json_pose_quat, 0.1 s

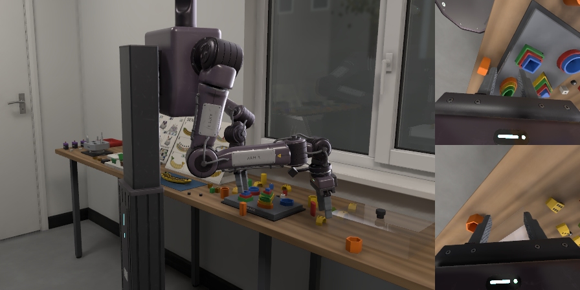R 396 -323 94, 16 -6 -98, 38 93 1, 58. L 292 24 85, 11 -14 -98, 79 62 0, 38. Base. Camera -483 -1344 556, 43 88 -19, 90 -44 1
{"right": {"position": [0.396, -0.323, 0.094], "rotation": [0.086, 0.191, 0.978, -0.012], "gripper": 0.058}, "left": {"position": [0.292, 0.024, 0.085], "rotation": [0.078, 0.436, 0.896, -0.039], "gripper": 0.038}, "base": [0.000, 0.000, 0.000]}

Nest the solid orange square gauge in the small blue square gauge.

{"right": {"position": [0.407, -0.376, 0.093], "rotation": [0.087, 0.237, 0.967, -0.020]}, "left": {"position": [0.278, -0.003, 0.084], "rotation": [0.075, 0.494, 0.865, -0.044]}}
